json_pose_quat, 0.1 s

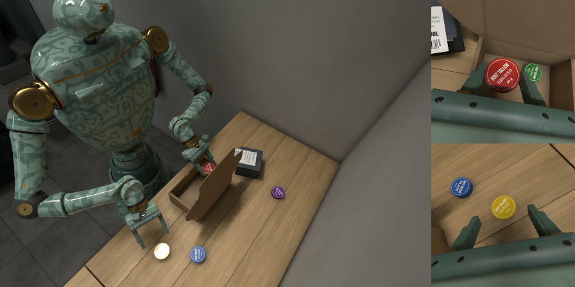R 500 -239 72, 66 -21 -72, -29 -96 1, 84. L 476 95 120, 69 0 -72, 1 -100 1, 58. Base. Camera 809 -326 977, -36 50 -79, 78 62 4
{"right": {"position": [0.500, -0.239, 0.072], "rotation": [0.057, 0.918, -0.136, 0.369], "gripper": 0.084}, "left": {"position": [0.476, 0.095, 0.120], "rotation": [0.002, 0.928, 0.008, 0.373], "gripper": 0.058}, "base": [0.000, 0.000, 0.000]}

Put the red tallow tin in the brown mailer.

{"left": {"position": [0.472, 0.078, 0.119], "rotation": [0.005, 0.927, -0.003, 0.374], "gripper": 0.049}}
